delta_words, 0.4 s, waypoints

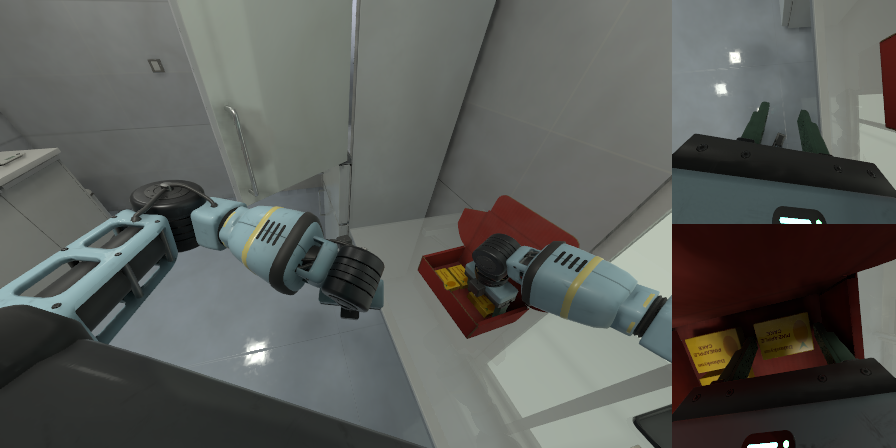R 413 568 339, 29 96 3, 28 -6 -96, 79. L 31 449 269, 3 92 39, 99 1 -10, 41. Base. Head 14 40. Camera 594, 0 65 76, 100 0 0

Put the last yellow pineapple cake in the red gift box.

R left 1 up 45 near 4 tipleft 1 L right 0 B500500500 E500500
